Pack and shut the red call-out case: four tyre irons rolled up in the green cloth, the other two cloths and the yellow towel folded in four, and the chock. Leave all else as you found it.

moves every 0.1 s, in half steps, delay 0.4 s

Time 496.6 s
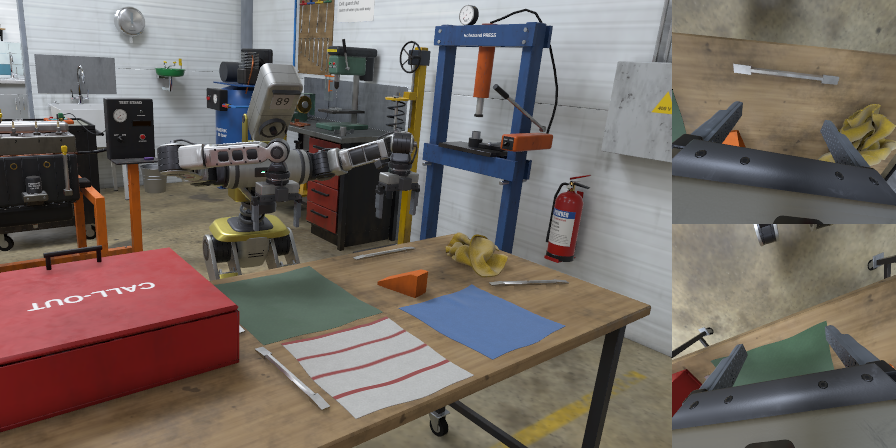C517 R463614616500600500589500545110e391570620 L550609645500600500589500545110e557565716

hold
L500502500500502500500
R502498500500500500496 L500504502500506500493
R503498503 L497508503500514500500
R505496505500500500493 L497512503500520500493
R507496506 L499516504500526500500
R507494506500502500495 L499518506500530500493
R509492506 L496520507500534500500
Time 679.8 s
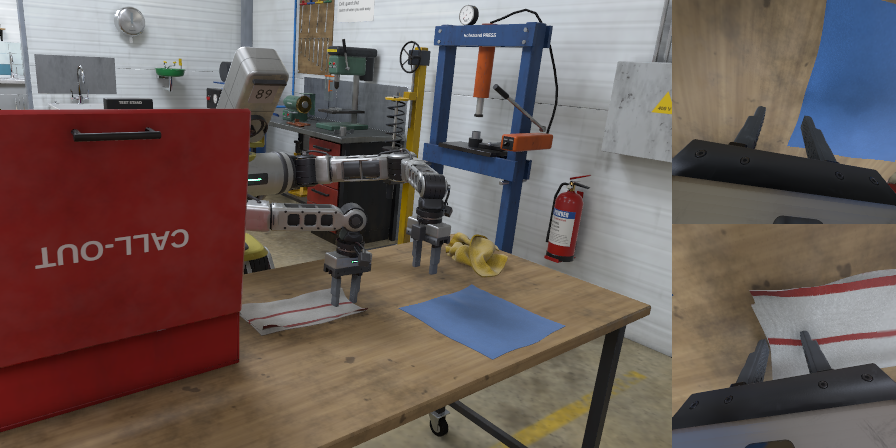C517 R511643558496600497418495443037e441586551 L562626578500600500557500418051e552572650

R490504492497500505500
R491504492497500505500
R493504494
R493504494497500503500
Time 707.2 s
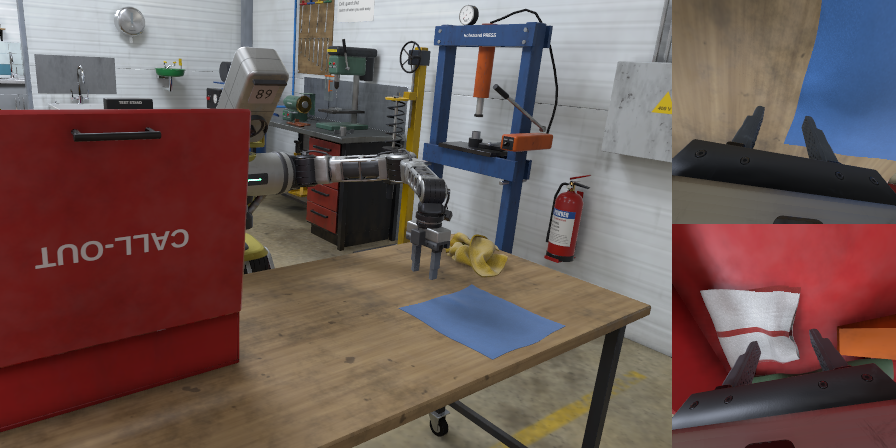C517 R378627500500600500557500418069e331581554 L561628573500600500557500418054e551571646

R543444550485500495500 L494520472498500500500
R549458559485500495500 L496518479
R554472565489500494496 L497516483
R557484567493500494500 L497516487
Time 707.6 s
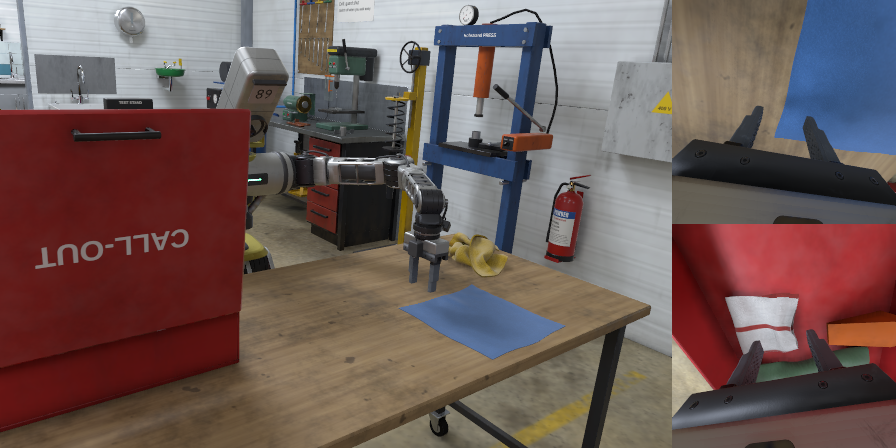C517 R381613504501600495557495418061e331580554 L559632564501600499557499418057e549574637

R559494570497500495500 L496518489
R554500565497498495500 L498520489
R546500555497498495500 L498518491
R534500540e512488490 L497514493
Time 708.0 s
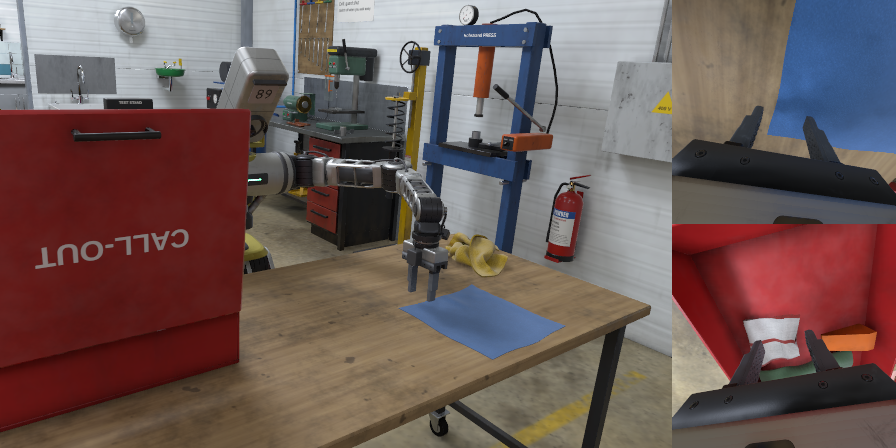C517 R392605517505599484556484419057e330579556 L558636559501600498557498418057e547576632

R521500525500500498500 L499512494
R510500512 L499508496
hold
hold
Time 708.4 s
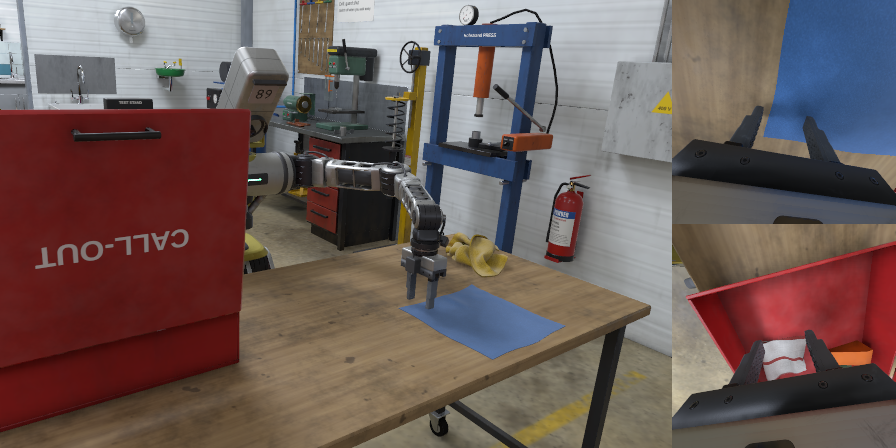C517 R404604531508598481557480420057e333577552 L557640557501600498557498418057e545578629

hold
L500506500
L500514500
L500512500
L500506500500500500491
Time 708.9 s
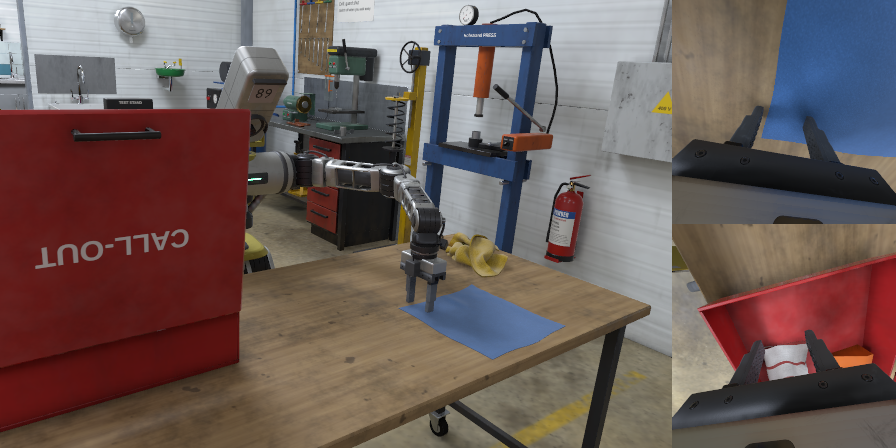C517 R405604533509598482556480420057e333577552 L557642557501600498557498418057e545579628

L503506497
L506506493498500500486
L506506493
L506506493500500498491
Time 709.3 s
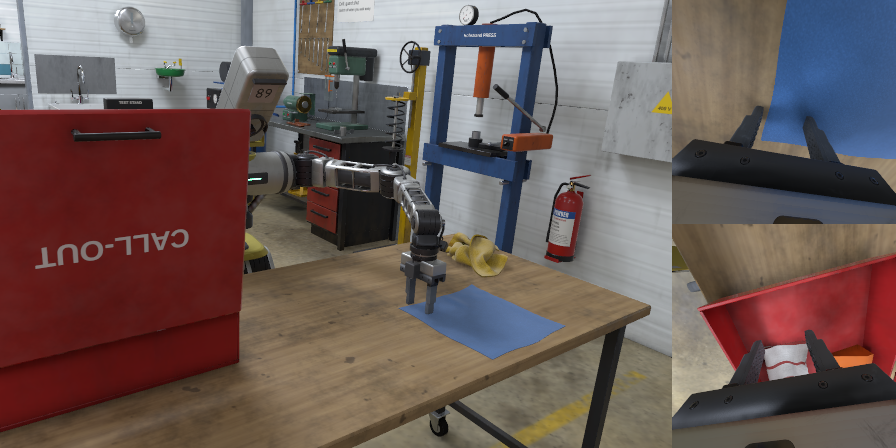C517 R405604533509598482556480420057e333576552 L557643557501600498557498418053e545579628

L508506490
L508506491498500500492
L506506493
L506506493498500500500
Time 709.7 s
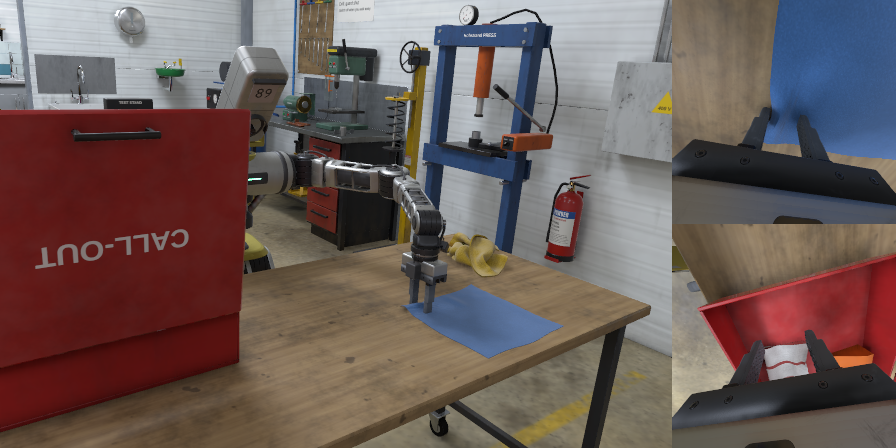C517 R405604533509598482556480420057e333577552 L558643555501600497557497418030e545580627

hold
hold
hold
L505504495498500498492
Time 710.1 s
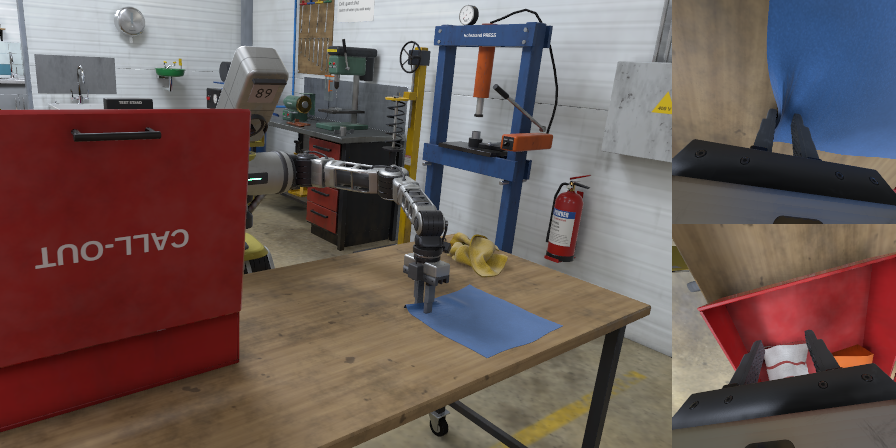C517 R405604533509598482556480420057e333577552 L559643554502600497557496418022e544580626

L506504491497500497490
L506502491495500497494
L506502493495500497493
L505502495
L505504497
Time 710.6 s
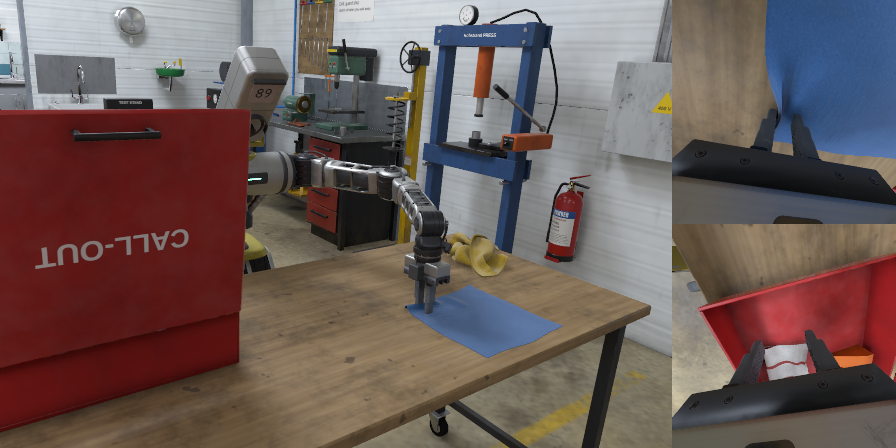C517 R405604533509598482556480420057e333577552 L560643553503600496557495418013e543580625

L502502498
hold
L500502500500498500490
hold
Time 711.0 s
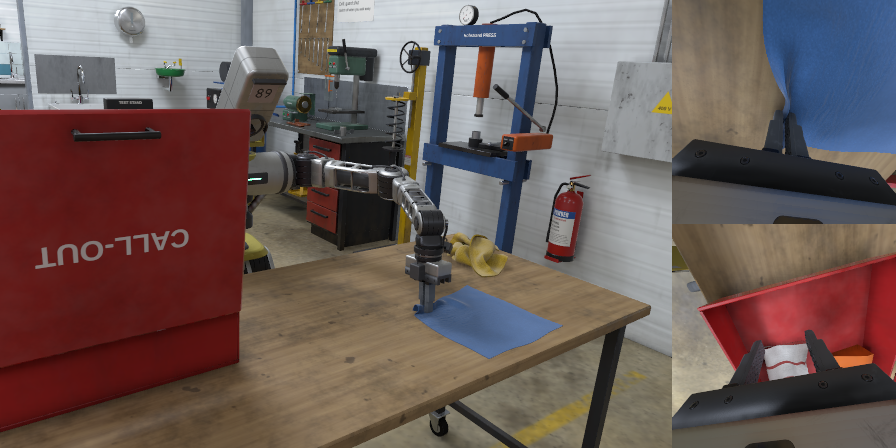C517 R405604533509598482556480420057e333577552 L561642552505600493557491418006e543580626

hold
L500506500
hold
hold
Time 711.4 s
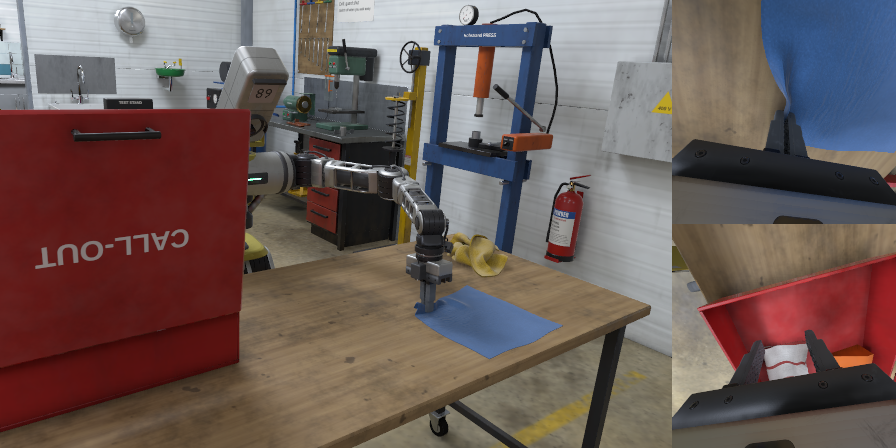C517 R405604533509598482556480420057e333577552 L561641551505600492557491419003e543580625

L493506503504500501500
L485506503505500503500
L474504505509502506500
L466504505510502508500
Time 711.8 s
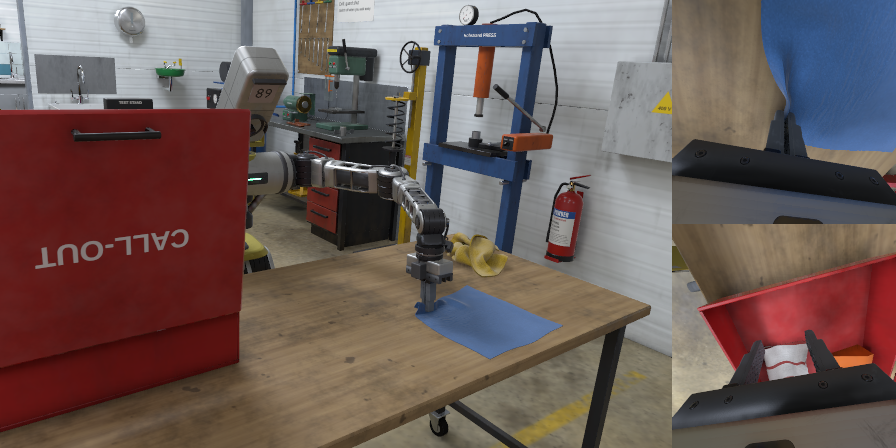C517 R405604533509598482556480420057e333577552 L561641551505600492557491419003e543580625

L456504507509500506500
L443504508
L439502509503500503500e504488509
L436502511502500502500
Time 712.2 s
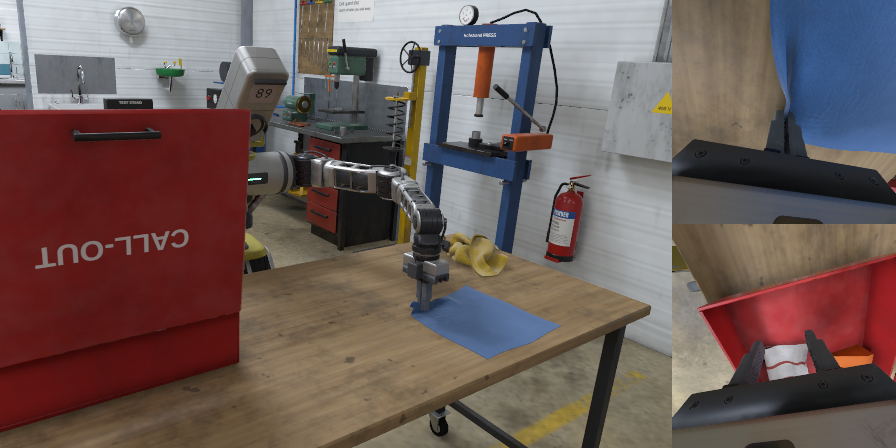C517 R405604533509598482556480420057e333577552 L558641552503600496557496418003e543579624

L437502509
R502500500498500500500 L439500509
L439500509
L437502509
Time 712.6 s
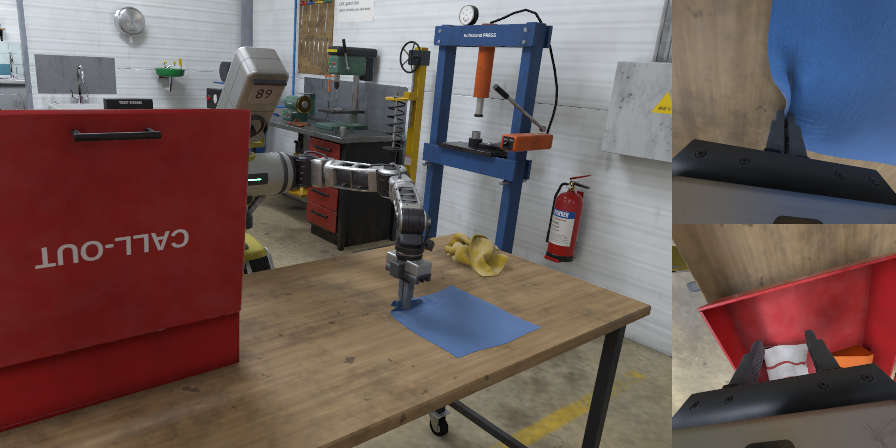C517 R405605533509598482556480420057e333577551 L544641554501600500557499418003e543578625

L437502509
L437502509
L437502509e494494491
L439502509e491490486
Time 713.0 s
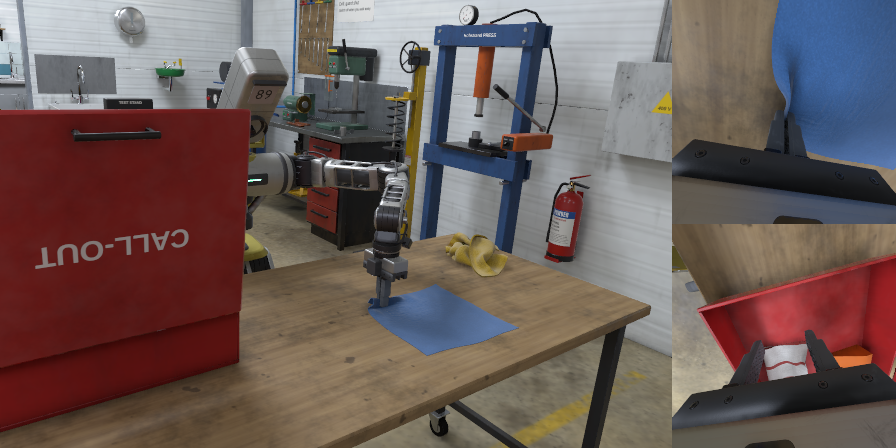C517 R405604533509598481556479420057e334577551 L532641555501600500557499418003e544577626

L439502509
L437502509
L439502509
L439502509
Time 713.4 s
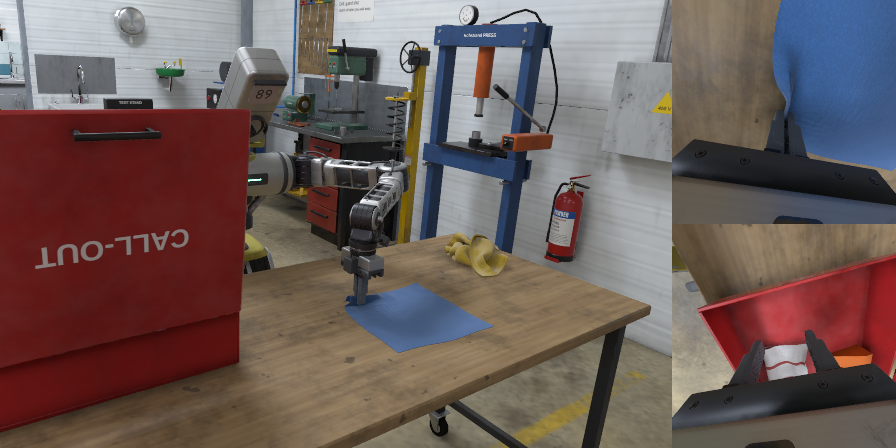C517 R405604533509598481556479420057e333577551 L519641557501600500557499418003e543576625

L437502509
L437502509
L439502509
L439500509
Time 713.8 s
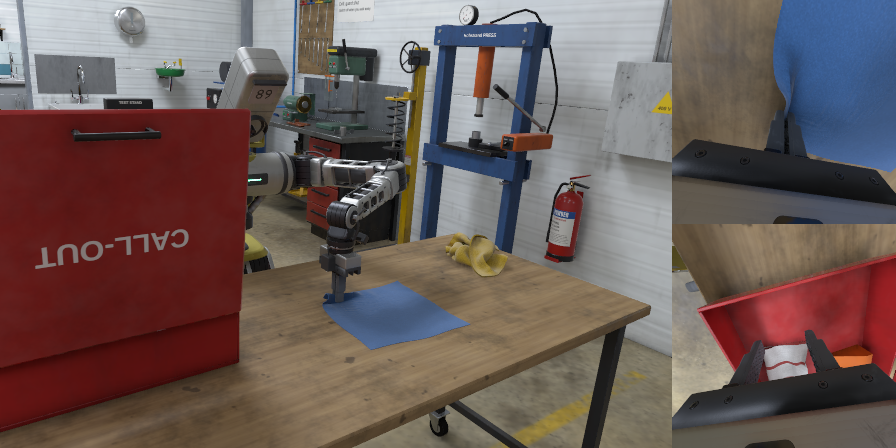C517 R405605533509598481556479420057e333577551 L504641560500600500557499418003e540575621

L439500509e477492475
L436502511
L437502509
L437502509
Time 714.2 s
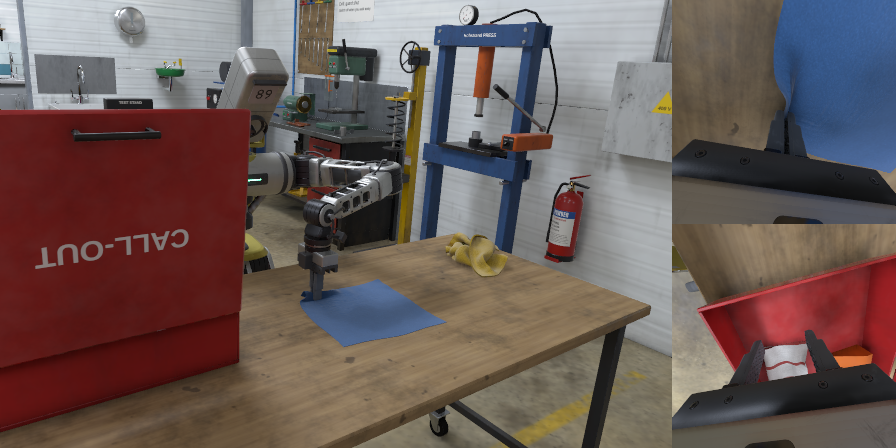C517 R405605533509598481556479420057e333577551 L490641562501600500557499418003e536575616

L439502509
L439502509
L439502509
L441500508
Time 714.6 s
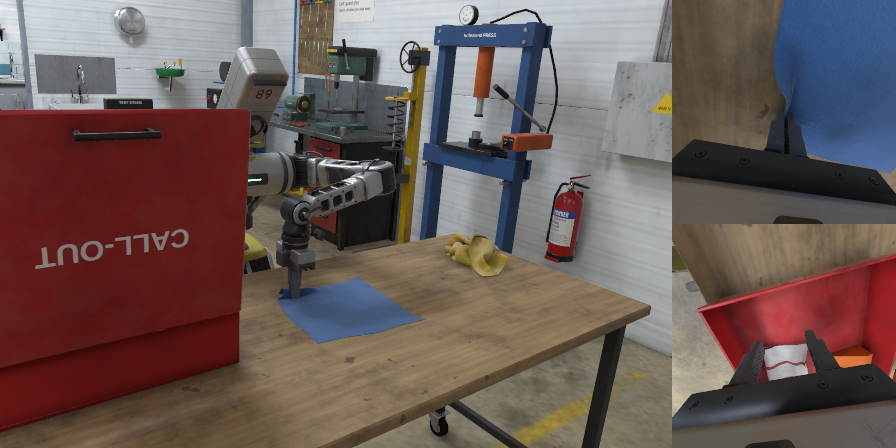C517 R405605533509598481556479420057e333577551 L478641564501600500557499418003e532574611

L449500508
L460502506e473498482
L472502504e480496488
L481500502e489496494
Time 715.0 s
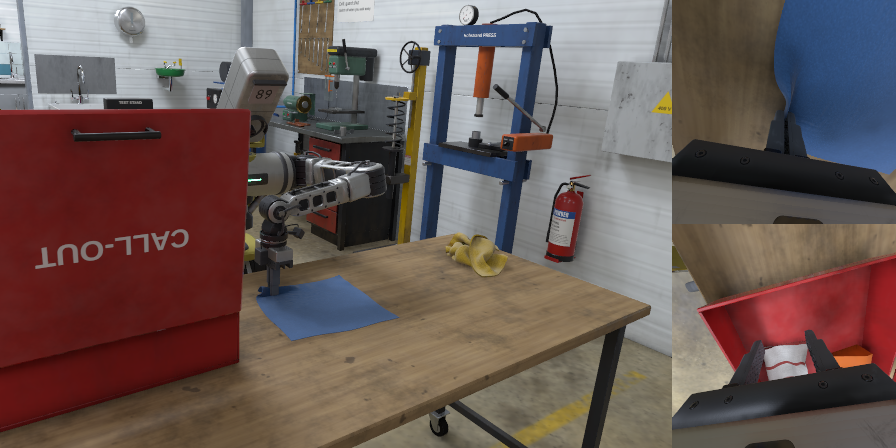C517 R405605533509598481556479420057e333577551 L463642566501600500557499418003e523574604

L489500502
hold
hold
L497502505500500500512
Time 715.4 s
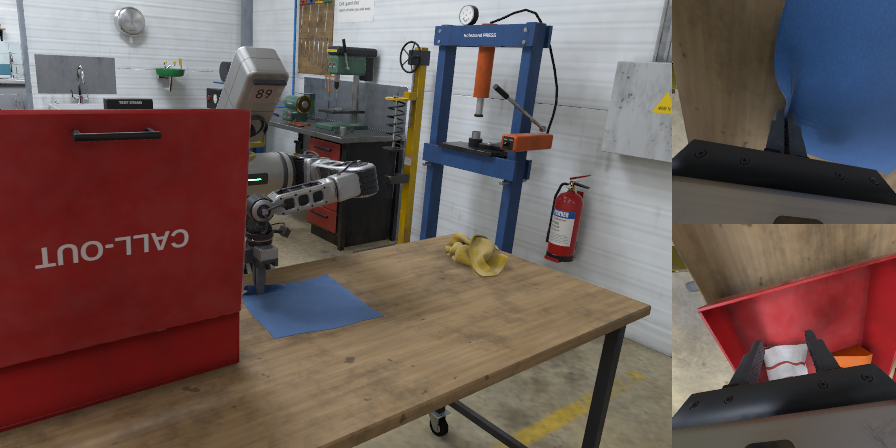C517 R405605533509598481556479420057e333577551 L456642567501600500557500418003e518574601

L494502511500500500532
L489502514
L488500518500500500522
L486498519
L488496518500500500506
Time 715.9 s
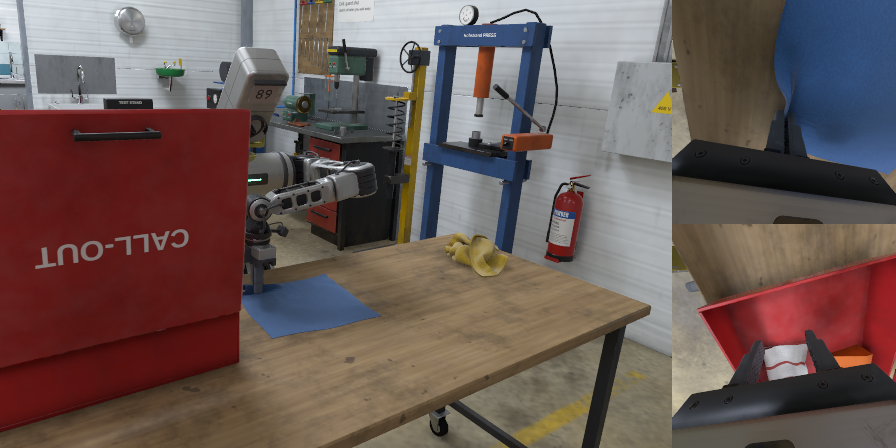C517 R405605533509598481556479420057e333577551 L456642567500600500557500418005e518573601

L491494514
L494492509
L497494503
hold
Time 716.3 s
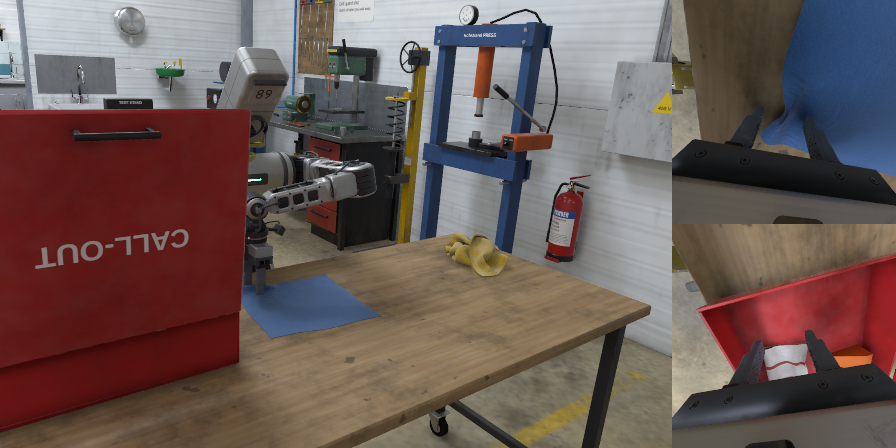C517 R405605533509598481556479420057e333577551 L453642572500600500557499418063e517573601

hold
R507500506 L503492503
R517500514502502500500 L509484506500500500497
R533502527504502501500 L520474512
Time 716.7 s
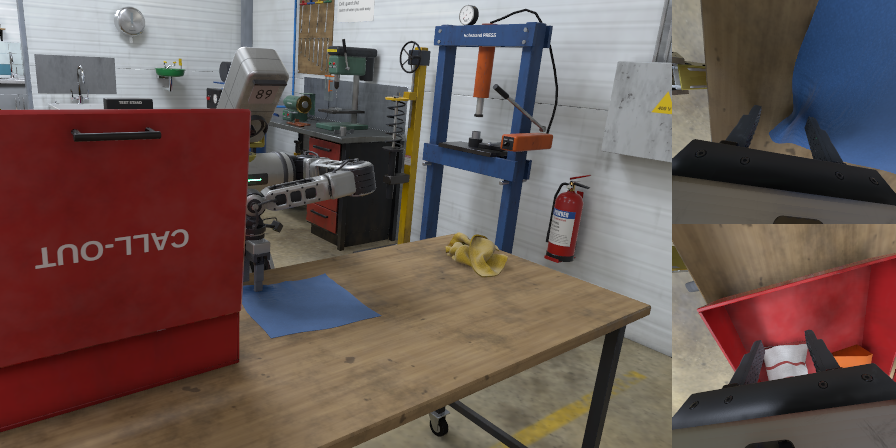C517 R405605533509598481556479420057e333577551 L452640573500600500557499418062e517572601

R547504539504502501500e540476468 L533468519
R559504549505502503500e554468458 L548472526500502500500
R564504554505502503500 L561480531500504500500
R566512557508504502500 L568488535500506500500e562488556
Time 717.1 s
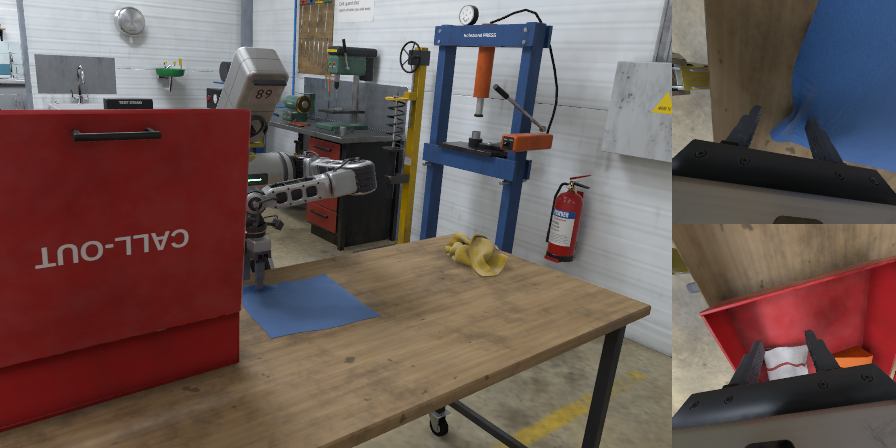C517 R408605535509598482556480419057e337576548 L453638574500600500557499418059e519571602

R564522556508504502500 L572494536500506500500
R560534556508504502500 L572498536500506498500
R556544553510506502500 L572500536500506498497
R550552552510506502500 L570500535498506498500
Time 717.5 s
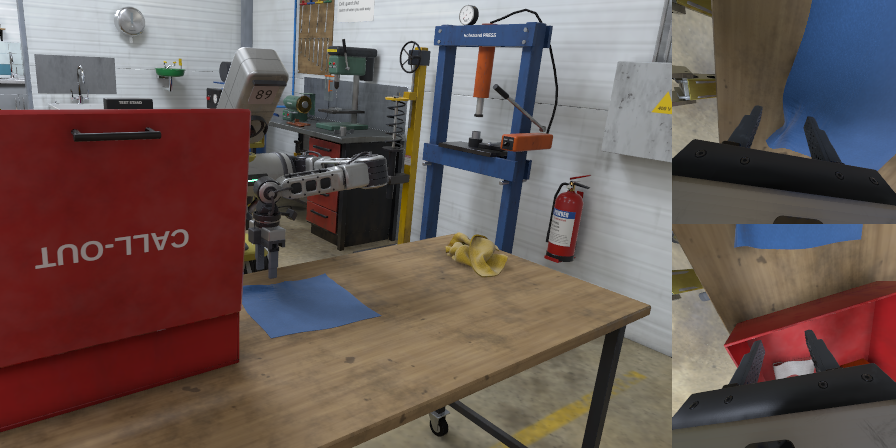C517 R419605544506599485555484418057e346570541 L462633579500600499556499417059e527569609

R547554549509504504500 L568500535498506500500
R544554544509504504500 L561504531
R539554537508504502500e562514489 L553508530500502498500e530504562
R531550529 L546512526e520502551
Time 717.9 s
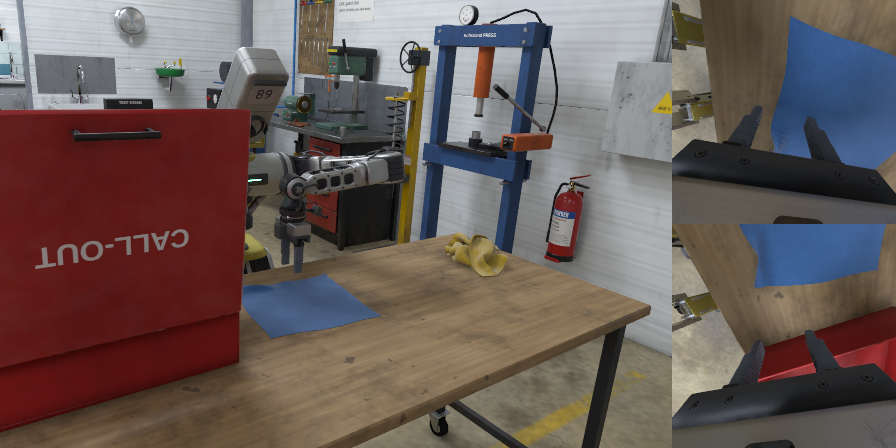C517 R432612556504599491552490415057e364567533 L478632587501600499552499415056e540568623

R526544524502500498500 L540514525
R523542519 L536516524
R519542514 L532518521
R516536510 L525516518
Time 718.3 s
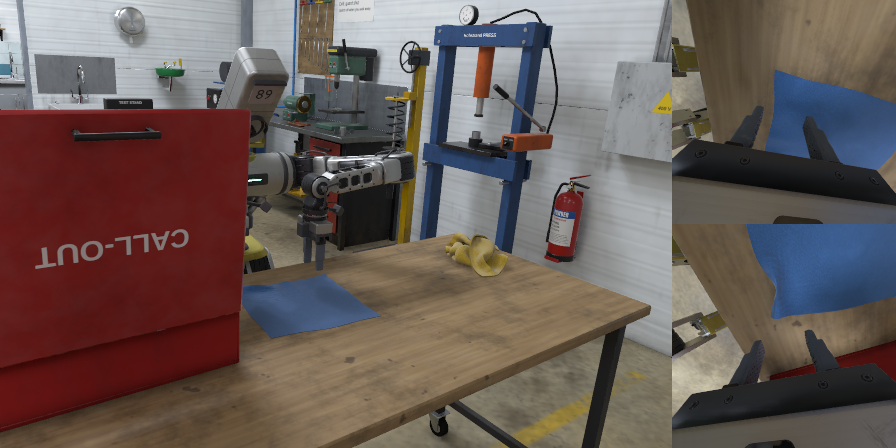C517 R442626566501600497549497413057e382571529 L493633595501600498549498413056e550570641

R511526506 L517512514
R505512503
L504500501
hold
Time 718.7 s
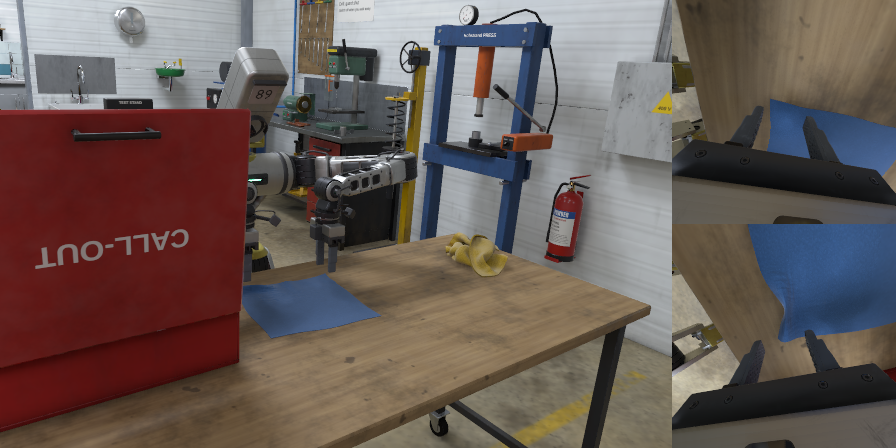C517 R446634570501600498549498413057e388574528 L499636599501600498549497413056e552572648

hold
R495502497 L493504494
R491506492 L486508487
R490512490 L481510482
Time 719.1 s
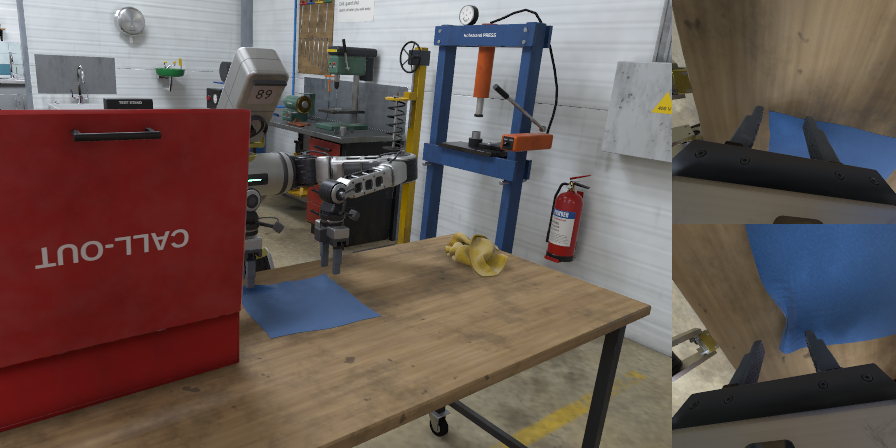C517 R448638571502600498549498413057e390576528 L502638601501600498549498413056e553573652

R490516490 L479514481
R493516494 L484516488
R497514497 L491516494
R498514500 L497516497
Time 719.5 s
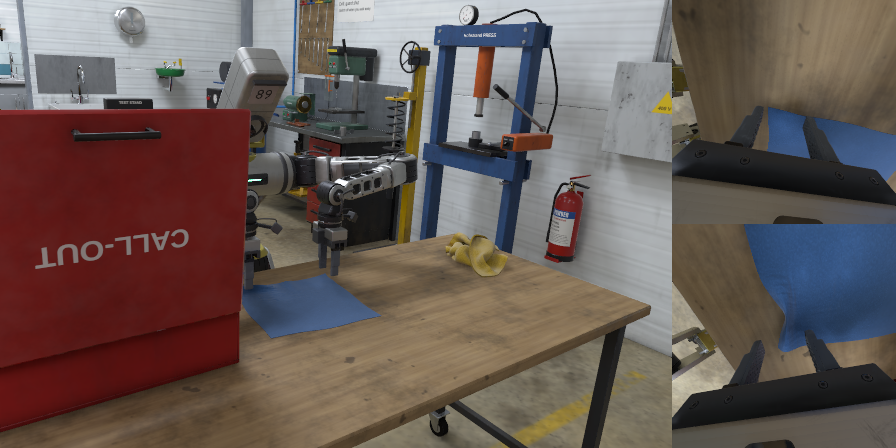C517 R447639570502600498549498413057e388577528 L500639599502600498549498413056e552574647

R500516500 L498516500
hold
R502506498500502500491 L500506500500500502492
R503506495 L503506497
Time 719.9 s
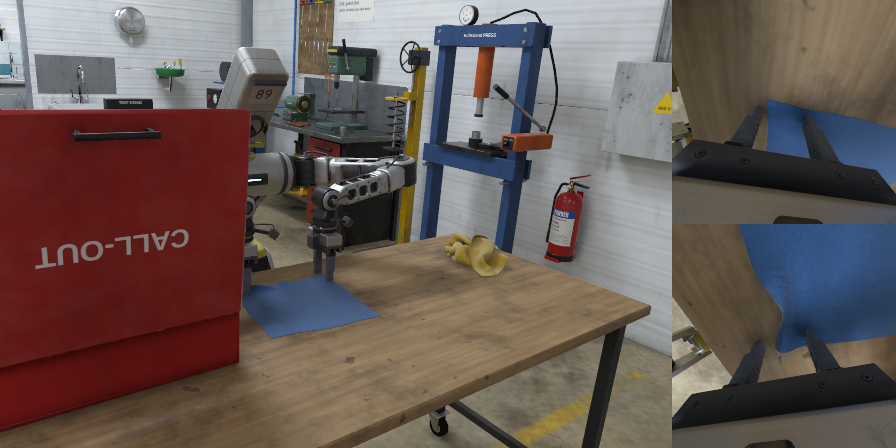C517 R445642569502600498549498413057e386579528 L497642597502600498549498413056e551575643

R504506493500500500491 L506506493500500500491
R506506489 L506506491
R506506491500500500492 L506506491500500498492
R506506489 L506506489
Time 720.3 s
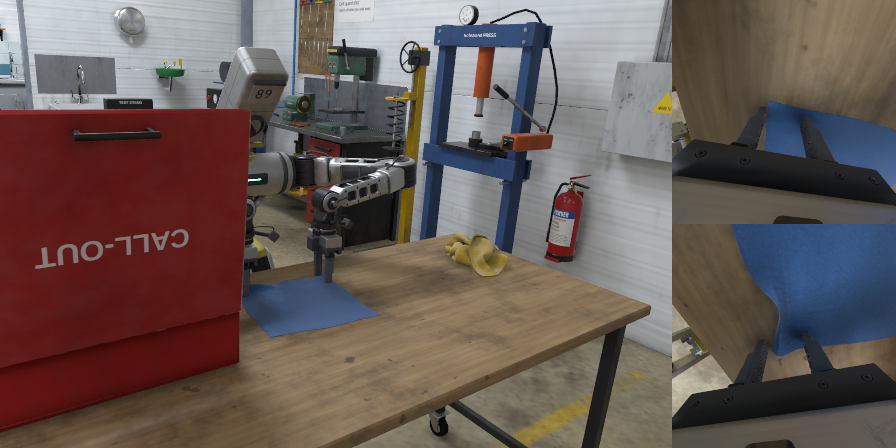C517 R446643569501600498549498413048e386580528 L497643597501600498549498413048e551576644

R506506489498500500491 L506506491498500500490
R506506489 L508506490
R504506491498500500500 L508506491
L505506495500500500500
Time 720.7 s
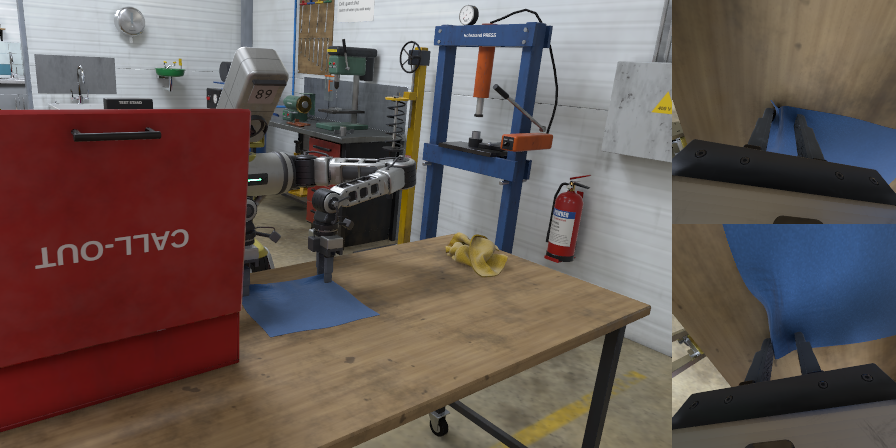C517 R447643567502600497549497413030e386580528 L498643595502600497549497413031e551576643

hold
hold
R504504493498500500492 L503506495498500498494
R504504489497500497490 L506504493498500498490
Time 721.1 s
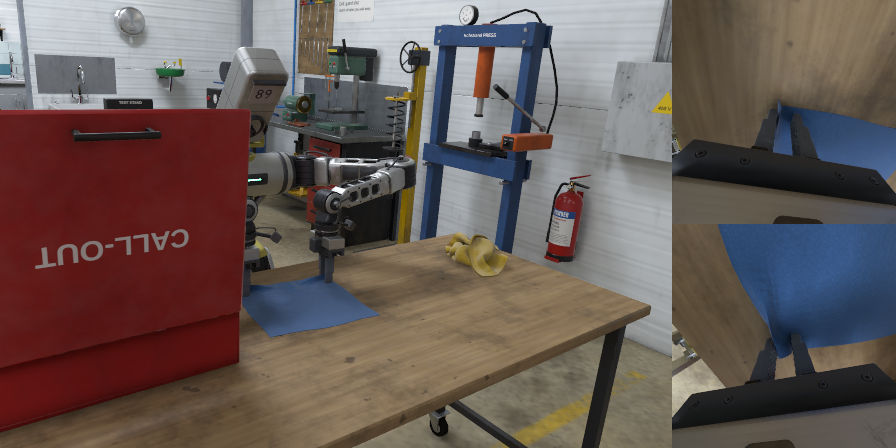C517 R447643566502600496549495413022e386580528 L499643593502600496549495413020e551576643

R506502489495500497491 L506504491497500497494
R504500491495500497493 L506502491495500497494
R504500493 L505502495
R503500495500500500495 L505500495
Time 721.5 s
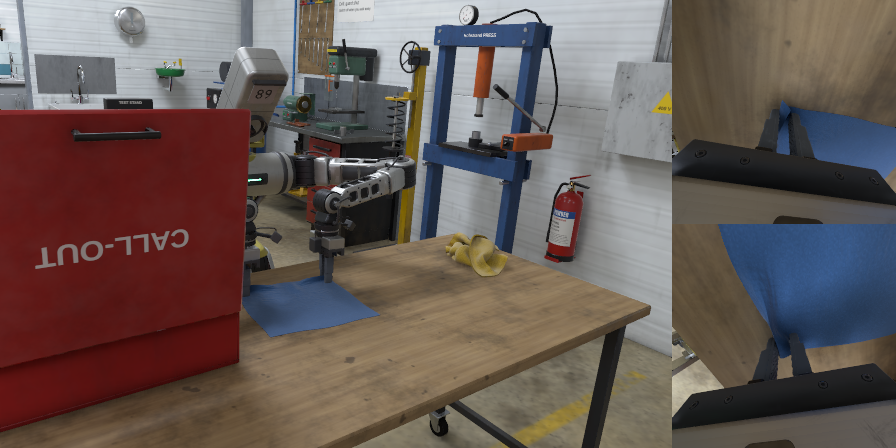C517 R448643564503600495549494413014e386580528 L499643592503600495549494413012e551576643

R503498497
hold
R500498500 L500498500
R500498500
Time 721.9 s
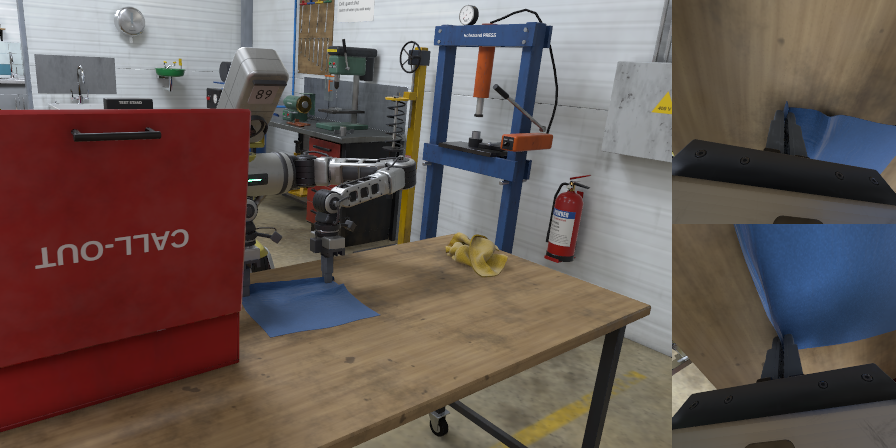C517 R449643563505600493549491413002e386579528 L500643591505600493549491413003e551576643

R500498500 L500498500
hold
hold
hold
